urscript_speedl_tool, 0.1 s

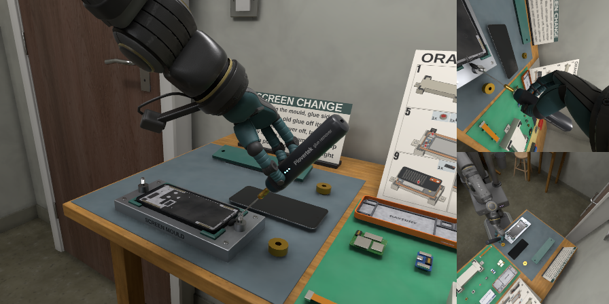R 72 158 370, 49 81 -33, 56 0 83, 21, tips 12 22 104, 20 55 105, 5 55 105. Base. Camera 286, 1 34 94, 100 -2 0

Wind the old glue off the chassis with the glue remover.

speedl(in_tool([0.002, -0.001, -0.007, 0.00, 0.00, 0.00]), a=5)
rq_move(236)
set_thumb([0.000, 0.000, 0.000])
set_index([0.000, 0.000, 0.000])
set_middle([0.000, 0.000, 0.000])
set_base([0.000, 0.000, 0.00])
